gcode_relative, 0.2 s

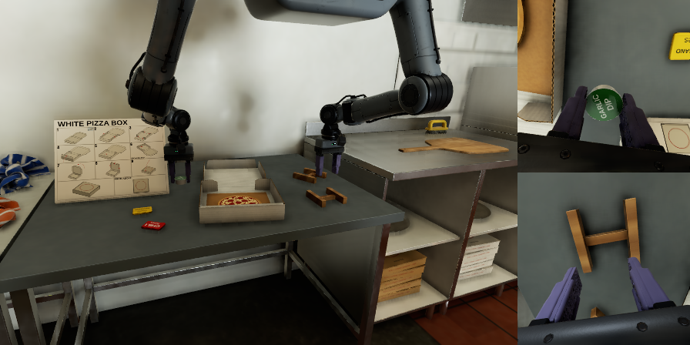R 250 -253 107, 0 0 -100, 0 100 0, 60. L 398 254 86, 1 0 -100, 25 97 0, 42. Base. Camera -672 416 461, 87 -37 -31, -39 -92 2

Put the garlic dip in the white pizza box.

T2 G91 G1 X-0.1 Y0.0 Z2.3 A0.0 B0.0 C0.0 S38.0
